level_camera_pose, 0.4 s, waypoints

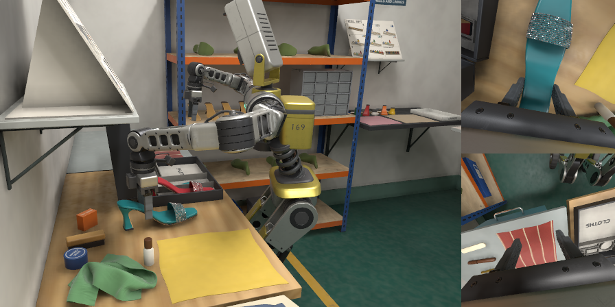R -165 349 1668, -9 100 -3, 30 -1 -95, 70. L -231 480 974, 0 100 0, 47 0 -88, 54. Base. Camera 531, 1 30 95, 100 -2 0
R459587667491600497530499405070 L442620494500600500547500412054 B500500500

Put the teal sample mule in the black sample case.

L457595517500600501543501410044
